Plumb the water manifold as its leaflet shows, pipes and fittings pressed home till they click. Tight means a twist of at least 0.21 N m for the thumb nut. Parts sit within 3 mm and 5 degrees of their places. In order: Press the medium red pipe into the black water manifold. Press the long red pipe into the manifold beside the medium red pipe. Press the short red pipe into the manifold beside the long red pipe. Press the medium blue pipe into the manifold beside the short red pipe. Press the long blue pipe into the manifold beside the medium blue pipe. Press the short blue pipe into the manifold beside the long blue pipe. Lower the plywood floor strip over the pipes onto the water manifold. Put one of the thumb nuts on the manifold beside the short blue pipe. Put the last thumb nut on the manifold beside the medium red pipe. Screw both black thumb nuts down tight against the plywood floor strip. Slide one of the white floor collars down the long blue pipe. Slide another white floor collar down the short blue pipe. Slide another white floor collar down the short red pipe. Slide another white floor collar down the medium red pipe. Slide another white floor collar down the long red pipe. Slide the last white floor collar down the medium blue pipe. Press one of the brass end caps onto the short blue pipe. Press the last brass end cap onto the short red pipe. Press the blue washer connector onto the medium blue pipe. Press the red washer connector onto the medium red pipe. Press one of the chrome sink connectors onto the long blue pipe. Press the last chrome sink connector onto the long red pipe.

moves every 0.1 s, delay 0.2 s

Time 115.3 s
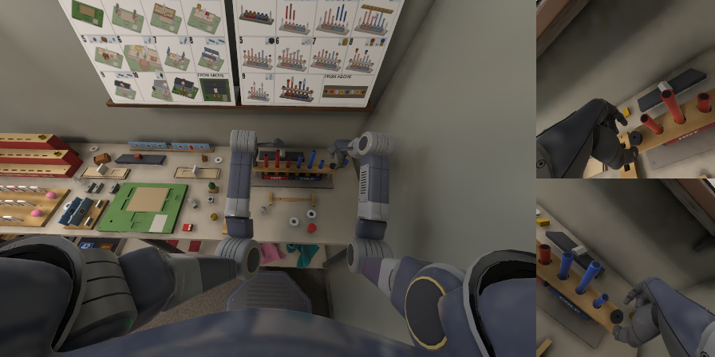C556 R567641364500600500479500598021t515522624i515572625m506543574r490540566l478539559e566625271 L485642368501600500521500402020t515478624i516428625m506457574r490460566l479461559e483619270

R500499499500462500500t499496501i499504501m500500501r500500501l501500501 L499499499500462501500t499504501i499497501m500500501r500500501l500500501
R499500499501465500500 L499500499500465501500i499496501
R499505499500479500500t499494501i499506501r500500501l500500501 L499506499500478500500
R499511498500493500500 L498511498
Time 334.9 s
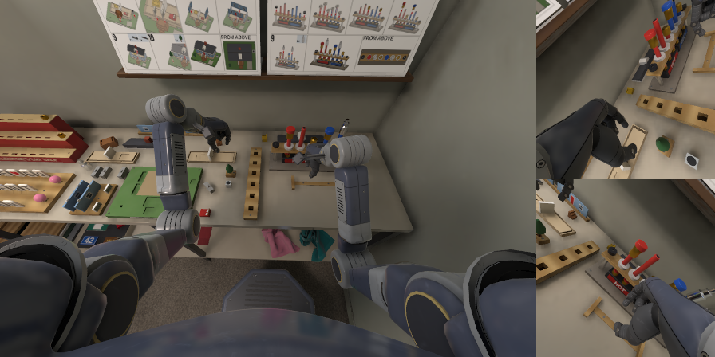C556 R537625343500600499485501599019t516523624i515570625m506543574r490540566l478539560e553629266 L459620366500600500440500420019t514477624i515429626m506456574r490460566l479461559e438618289

B505525500
B502511500
hold
hold
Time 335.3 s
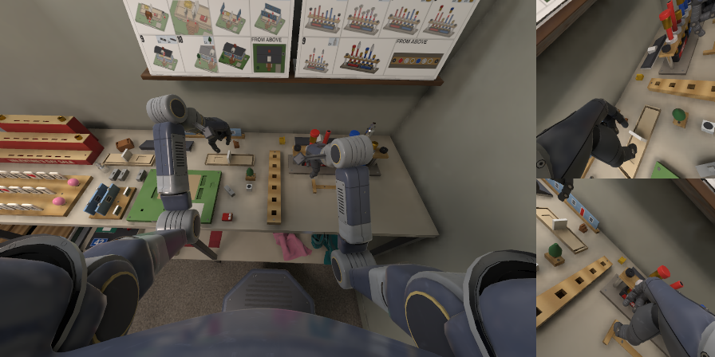C556 R537625342501600499486501599019t516523624i515570625m506543574r490540566l478539560e557629265 L459620365501600500440500420019t514477624i515429626m506456574r490460566l479461559e442618288

hold
hold
hold
hold
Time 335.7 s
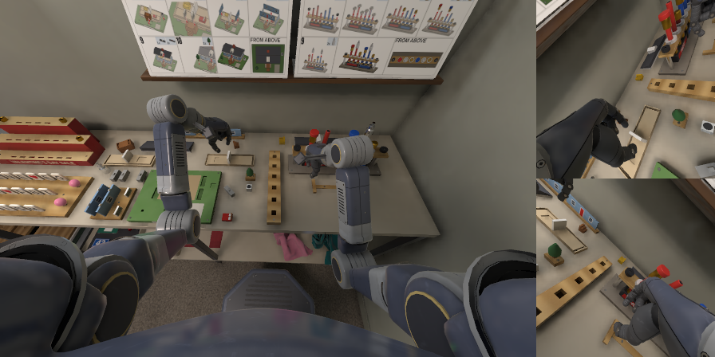C556 R536625343500600499486501599019t516523624i515570625m506543574r490540566l478539560e554629266 L458620365500600500440500420019t514477624i515429626m506456574r490460566l479461559e440619289

hold
hold
R511498497500501500500 L491497498500498500500t501508500i500493500
R523497496500502500500 L478495498500495500500t501509500i500491500
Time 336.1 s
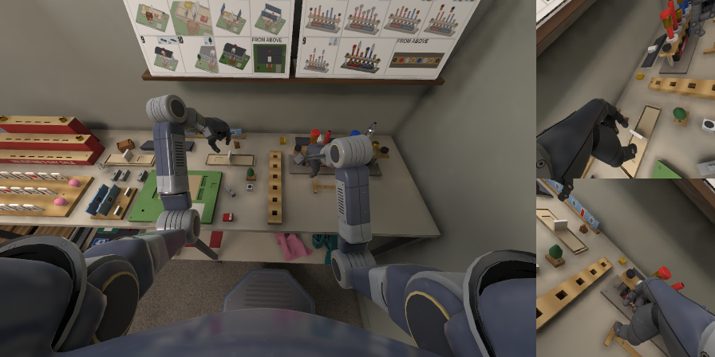C556 R536625343500600499485501599019t516523624i515570625m506543574r490540566l478539560e555629266 L458620365500600500440500420019t514477624i515429626m506456574r490460566l479461559e441619289

R536495495500504500500 L467494498500490499500
R547494493500506500500 L459494498500485499500t500503500
R551493492501506500500 L455494497500483499500
R551494492500506500500 L455495497501482499500
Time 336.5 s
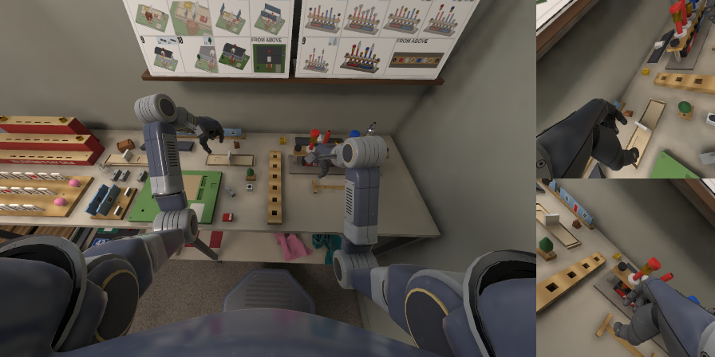C556 R549624341500600499490501600019t516523624i515570625m506543574r490540566l478539560e557629264 L447618365501600500450500414031t515485624i515421626m506456574r490460566l479461559e437618288

R552494492500506500500 L454496497501482499500
R550495492500506500500 L454498497500483499500
R539497493500505500500 L454499498500482499500
R527498495 L454499498500482499500
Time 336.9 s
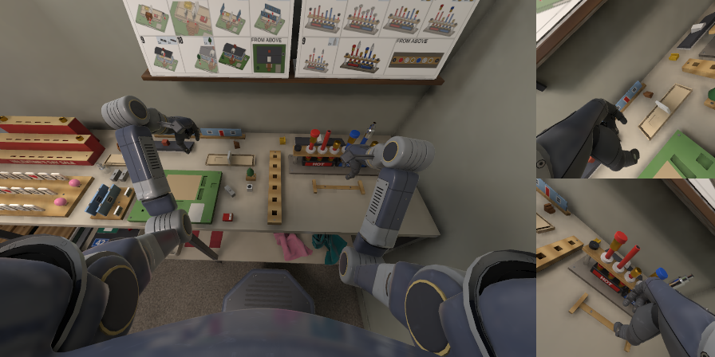C556 R572621338500600500500500600019t516523624i515570625m506543574r490540566l478539560e561628266 L427616364503600501475502403032t515486624i515421626m506456574r490460566l479461559e433618287

R515498497 L453500497500482499500
L454501497500482500500
L454502497501483500500
L454503497501483499500
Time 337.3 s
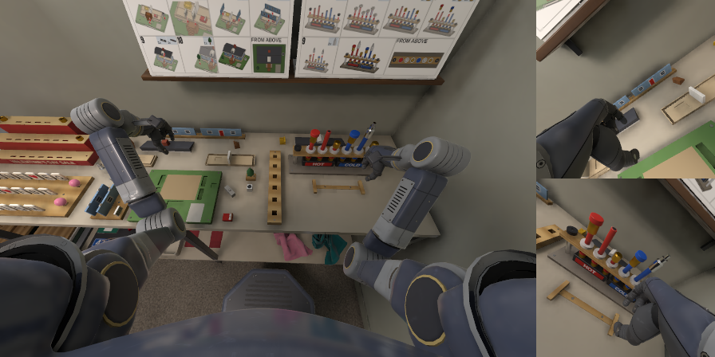C556 R582620336500600500503500600019t516523624i515570625m506543574r490540566l478539560e563628266 L406617364505600502503502400032t515486624i515421626m506456574r490460566l479461559e428617287

R499500499500501500500 L454504497500482499500
L455504497500482500500
L455505497501482500500
L455506497501482499500
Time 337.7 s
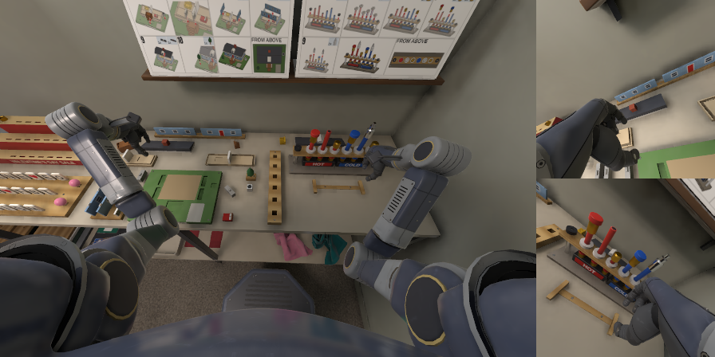C556 R582620336500600500504500600019t516523624i515570625m506543574r490540566l478539560e563628266 L385619363506600503530502405032t515486624i515421626m506456574r490460566l479461559e424615288

L455508497500482499500
L455508498500482500500
L456509498501483500500
L456510497501482500500
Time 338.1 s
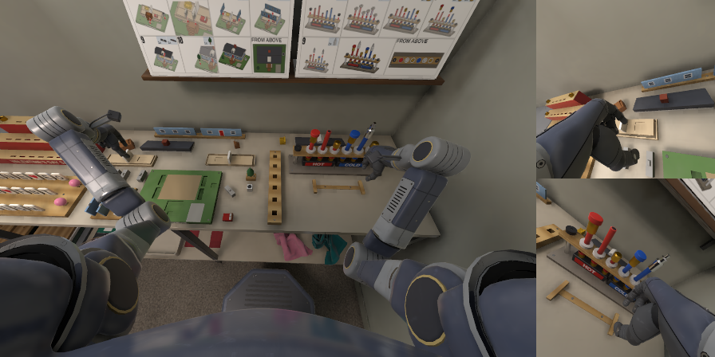C556 R582620336500600500504500600019t516523624i515570625m506543574r490540566l478539560e563628266 L365622362506600505555501417032t515486624i515421626m506456574r490460566l479461559e419611290

L457511497501482499500
L458512497501483499500
L461513497500484500500
L466514498500487500500
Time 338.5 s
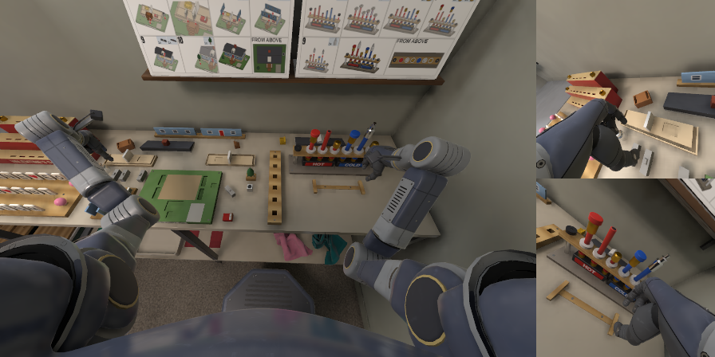C556 R582620336500600500504500600019t516523624i515570625m506543574r490540566l478539560e563628266 L345627362507599508575500434032t515486624i515421626m506456574r490460566l479461559e412605291

L477511498500492501500
L488508499
hold
L501500499
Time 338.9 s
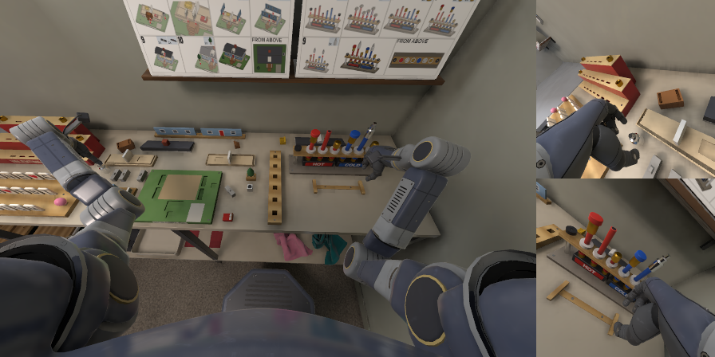C556 R582620336500600500504500600019t516523624i515570625m506543574r490540566l478539560e564628266 L332633361506599508585499447032t515486624i515421626m506456574r490460566l479461559e407600292

hold
hold
hold
hold
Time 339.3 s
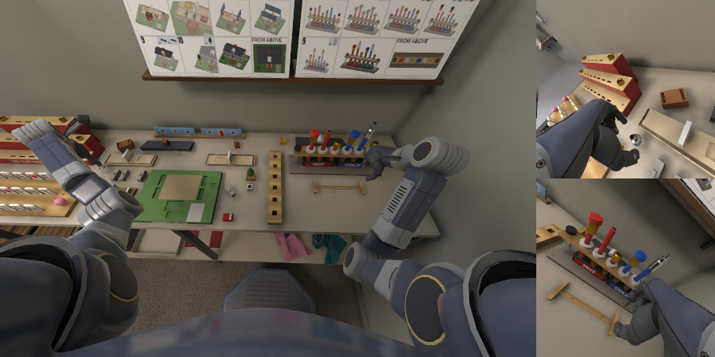C556 R582620336500600500504500600019t516523624i515570625m506543574r490540566l478539560e563628266 L331634361505600508585500447032t515486624i515421626m506456574r490460566l479461559e407600292

R502500499
L501498499
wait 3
L499506499501500499500t500494500i500505500
L498514498
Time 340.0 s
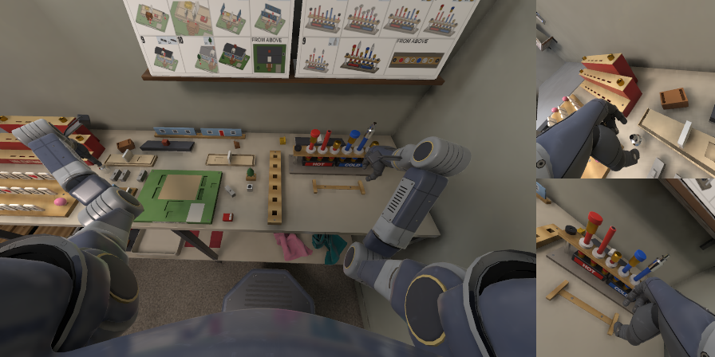C556 R582620336500600500504500600019t516523624i515570625m506543574r490540566l478539560e564628266 L331634361505600508585500447032t515486624i515421626m506456574r490460566l479461559e407600292

L499520498t500495500i500505500
L500521499t500496500i500506500
L501518499t500496500i500506500
L501514499t500496500i500506500
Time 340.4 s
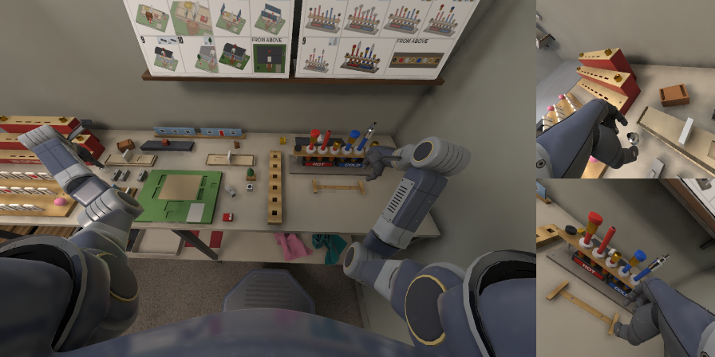C556 R582620336500600500504500600019t516523624i515570625m506543574r490540566l478539560e564628266 L331641361506599509585499447024t515480624i515426626m506456574r490460566l479461559e407601291

L501509499t500496500i500506500
Lt500496500i500506500
L501500498t499496500i500506500
Lt499496500i500506500
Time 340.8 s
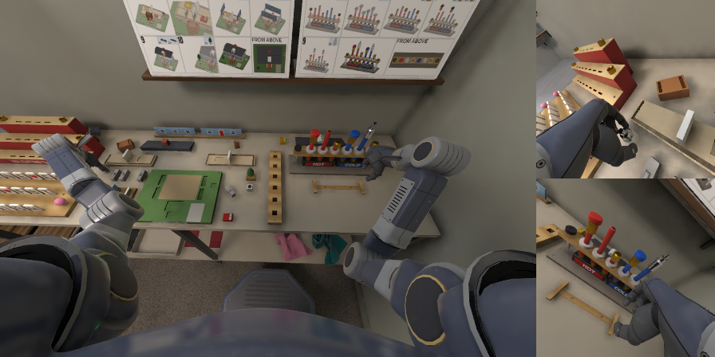C556 R582620336500600500504500600019t516523624i515570625m506543574r490540566l478539560e564628266 L331646361506599509585500447015t515475624i515434626m506456574r490460566l479461559e408602290

L501499499t500499500i500503499
Lt501493498i501509497m500500499r500500499
Lt501486496i502514495m500500497r500500497l501499498
Lt502482495i503517494
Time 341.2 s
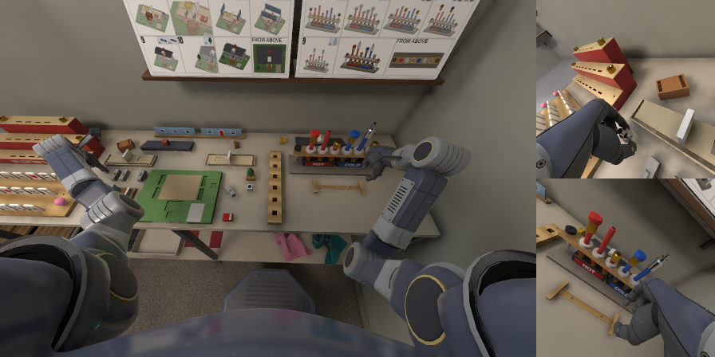C556 R582620336500600500504500600019t516523624i515570625m506543574r490540566l478539560e563628266 L330647361506599509585500447012t515474625i515437626m506456574r490460566l479461559e408602290

L501497499m500500497r500500497l501500497
L502487498t502482495i503517494m500500497r500500497l500500498
L505476496500501500500m500500497r500500497l500500498
L515467489500502500500m500500497r500500497l500500498
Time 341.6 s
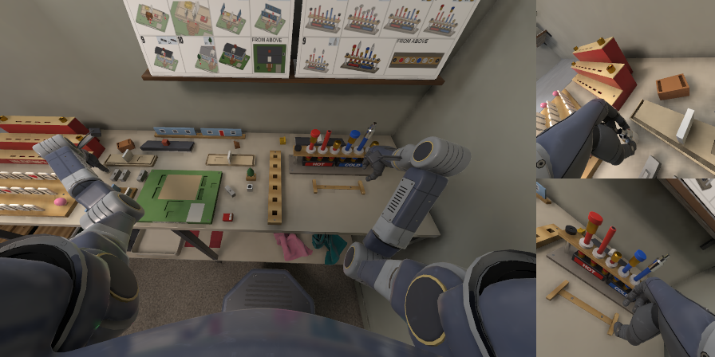C556 R582620336500600500504500600019t516523624i515570625m506543574r490540566l478539560e564628266 L331646361506599509585499447010t515472624i516438625m506456571r490460562l479461556e408603290

L526463482500503500500
L535466479500504500500m500500497r500499497l500499498
L541471479500505500500
L545475480500506499500m500500497l500499498
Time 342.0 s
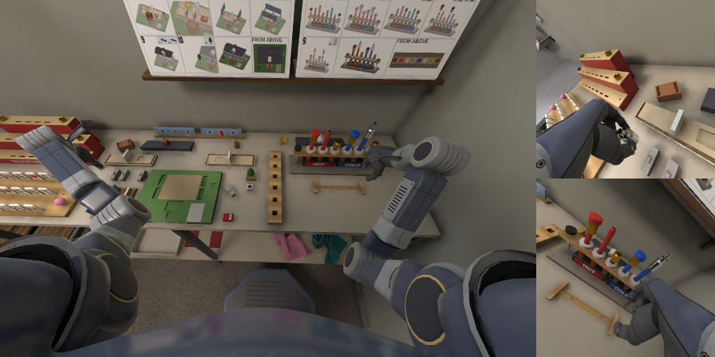C556 R582620336500600500504500600019t516523624i515570625m506543574r490540566l478539560e564628266 L339632355506599509583500445010t515472624i516438625m506456568r490460559l479461554e414609288

L547477481499505499500m500500497r499499499
L548479483499505499500
L550481485499505499500
L551483487500505499500m500499499r500499499l500499499
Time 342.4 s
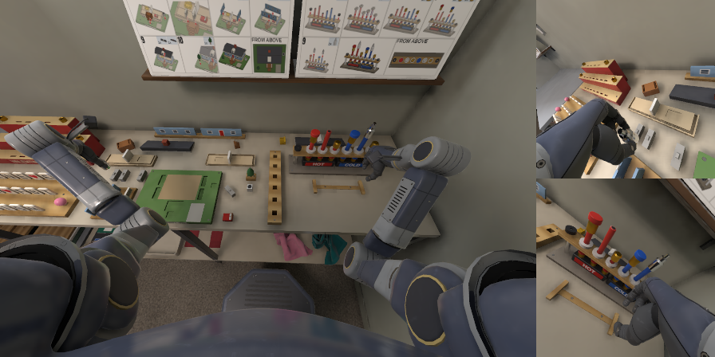C556 R582620336500600500504500600019t516523624i515570625m506543574r490540566l478539560e563628266 L358621347506599509579501438010t515472624i516438625m507456564r490459557l478459552e423617284

L551484489500505499500
L552485490499505499500
L552486491499505500500
L553487493499505500500
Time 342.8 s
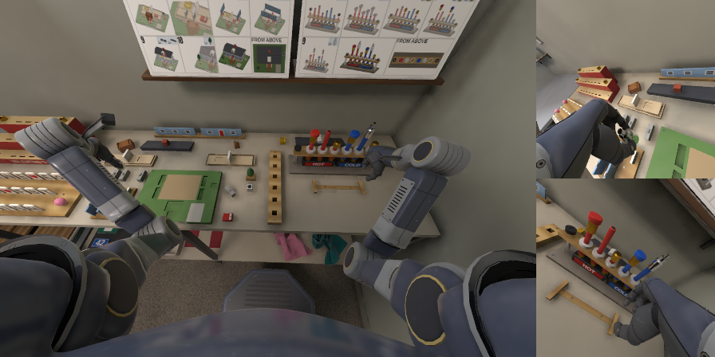C556 R582621336500600500504500600019t516523624i515570625m506543574r490540566l478539560e563628266 L380614342507599509574501433011t515472624i516438625m507455562r490458556l478458551e430621281

L553487495500505499500
L553488497500505499500
L552489498499505499500
L545490499499504499500e515498507
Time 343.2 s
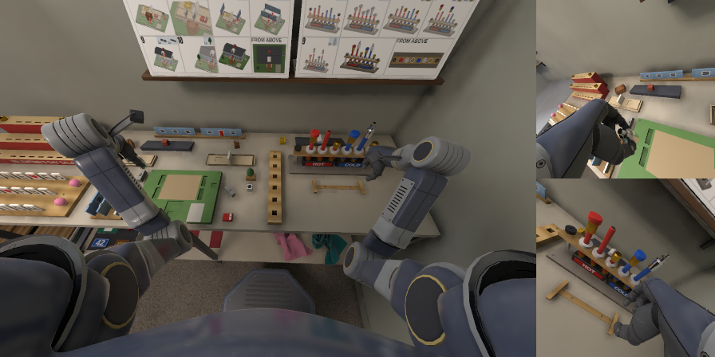C556 R582621336500600500504500600019t516523624i515570625m506543574r490540566l478539560e563628266 L404608339507599508569501428011t515472624i516438625m507455562r490458556l478458551e436623280

L538492500500503500500e533497511
L536493500500504500500e548495512
L542493501500504499500e552492508
L549491502500504500500e550490503
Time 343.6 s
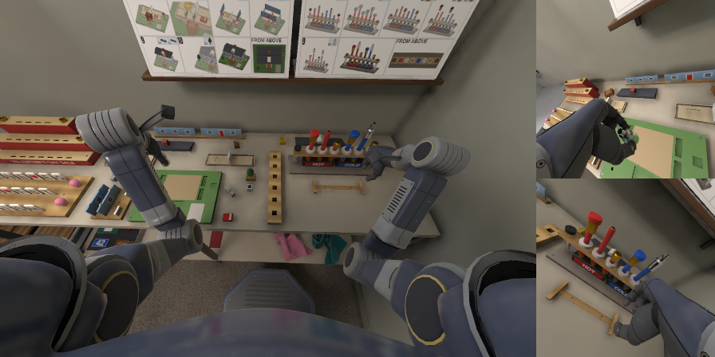C556 R582620336500600500504500600019t516523624i515570625m506543574r490540566l478539560e563628266 L423605339508599507565501424011t515472624i516438625m507455562r490458556l478458551e450622284

L553491503499505500500e544490500
L553492504499505500500e538491497
L552492505500505500500e538490493
L552492506500505500500e541487490
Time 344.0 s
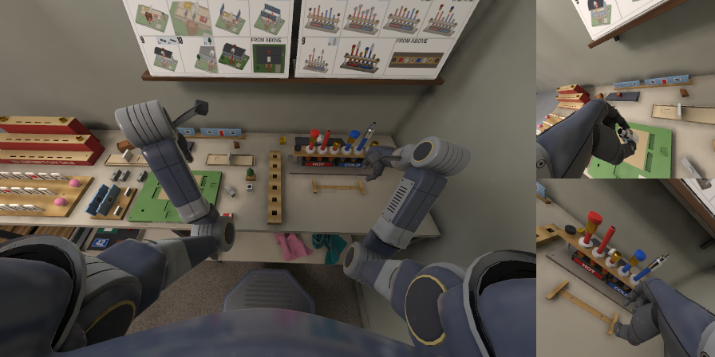C556 R582621336500600500504500600019t516523624i515570625m506543574r490540566l478539560e563628266 L444601340509599506559500419011t515472624i516438625m507455562r490458556l478458551e470618284

L553493507500505499500e543484487
L553493508500505499500e542482484
L552493509500505500500e540480482
L551494510501505500500e538478481
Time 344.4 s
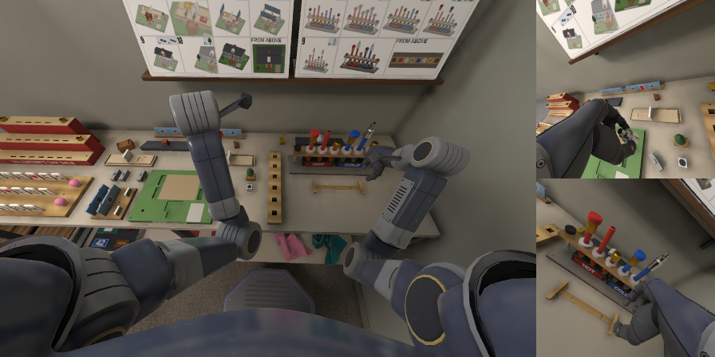C556 R582621336500600500504500600019t516523624i515570625m506543574r490540566l478539560e563628266 L468598343510599506553500415011t515472624i516438625m507455562r490458556l478458551e488611278

L551494510501505500500e531479484
L551494511500504500500e521482491
L551495512500504500500e514484498
L550496513501505500500t503482495r500499500e511485501
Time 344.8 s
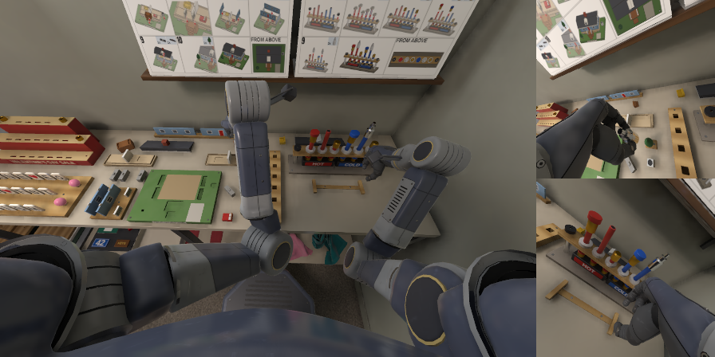C556 R582621336500600500504500600019t516523624i515570625m506543574r490540566l478539560e563628267 L492596348509599505546500411011t515472624i516438625m507455562r490458556l478458551e502602271

L549496514501505499500
L550496515500505499500
L550496516500505499500
L549497516501505499500
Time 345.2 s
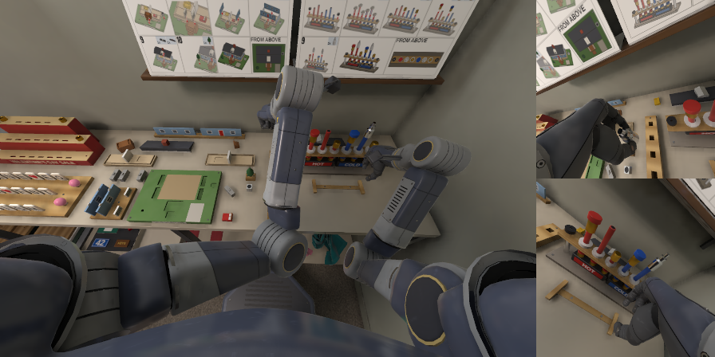C556 R582620336500600500504500600019t516523624i515570625m506543574r490540566l478539560e563628267 L512594354510599504541500409011t516472624i516438625m507455562r490457556l478458551e506597272

L548498517501505499500
L547498518501504499500
L541499517500503499500
L533501514500502499500
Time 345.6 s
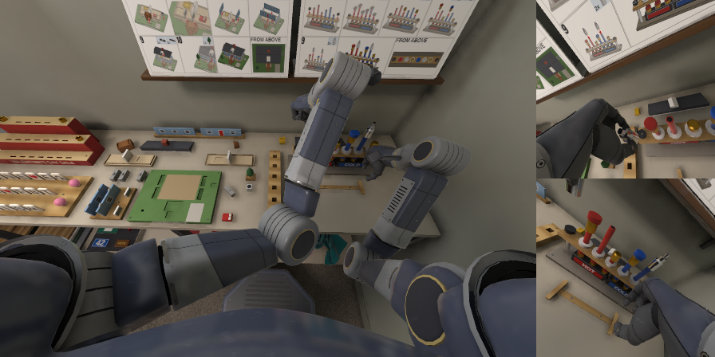C556 R582620336500600500504500600019t516523624i515570625m506543574r490540566l478539560e563628266 L535593361510599503534500406011t516472624i516438625m507455562r490457556l478458551e509586276

L521503510
L511505506
L504503502
hold
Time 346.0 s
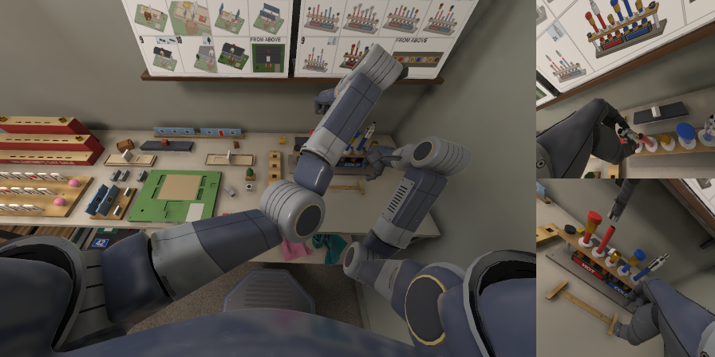C556 R582620336500600500504500600019t516523624i515570625m506543574r490540566l478539560e563628266 L550594368510599503531500405011t516472624i516438625m507455562r490457556l478458551e510575283

hold
hold
hold
hold
